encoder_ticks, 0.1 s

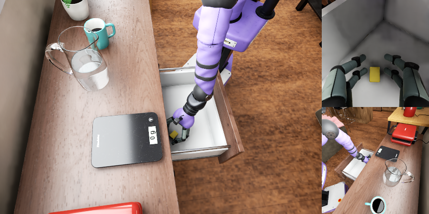R joints -11 66 12 105 -141 36 -113, 632 139 593, 62 -6 -78, -10 -99 0, 41, tips 19 -29 146, 18 28 147, -18 28 146, -18 -28 146. Torso joints 440. Camera 887 241 1401, -38 -25 -89, -62 79 4
1927,2804,2183,3239,446,2455,757,41,19,-29,146,18,28,147,-18,28,146,-18,-28,146,440

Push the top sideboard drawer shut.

1926,2797,2184,3248,448,2456,758,41,19,-29,146,18,29,146,-18,29,146,-18,-28,146,441
